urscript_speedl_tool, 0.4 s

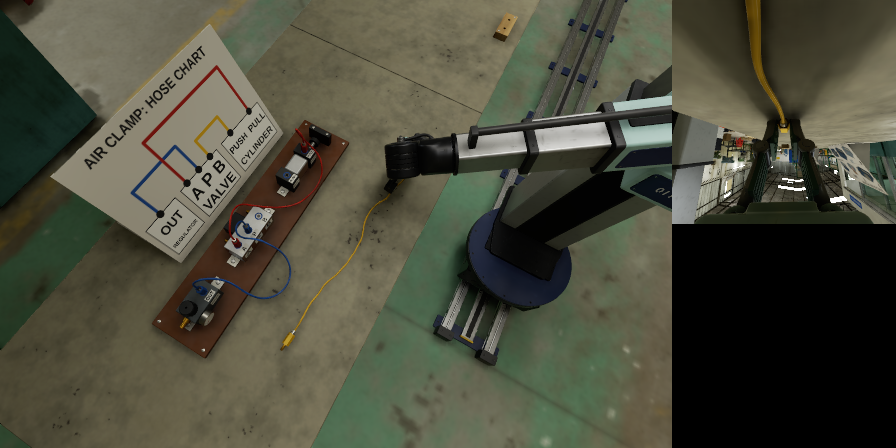R 251 772 515, 39 71 59, -83 0 56, 15. Base. Camera 793, 4 93 36, 100 -4 0

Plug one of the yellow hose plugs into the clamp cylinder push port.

speedl(in_tool([-0.018, 0.046, -0.151, 0.00, 0.29, 0.38]), a=5)
rq_move(235)
set_base([0.000, 0.000, 0.000])
